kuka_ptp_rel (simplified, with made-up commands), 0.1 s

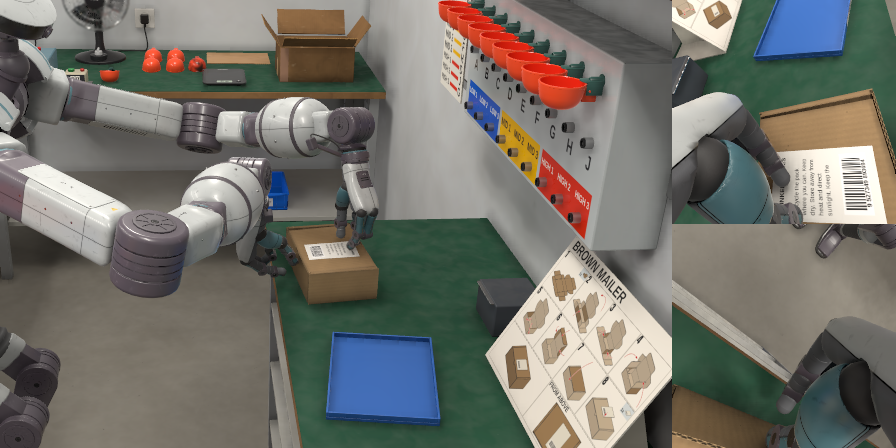R joints 109 44 -89 114 75 -69 -112, 707 -61 48, 73 25 -64, -68 13 -72, 5, tips 22 40 153, 24 76 155, 9 55 93. L joints 101 17 -59 70 74 -84 -15, 849 -31 101, -19 17 -97, -45 86 24, 9, tips 22 -38 153, 23 -80 155, 8 -54 93. Torso joints 383. Base. Camera 543 -1820 952, 14 90 -41, 99 -14 4

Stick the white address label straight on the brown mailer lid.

R: GRIP(5.6)
L: PTP_REL {A1 -0.41, A2 0.52, A3 0.07, A4 1.56, A5 -0.14, A6 -0.12, A7 0.96}
L: GRIP(11.6)
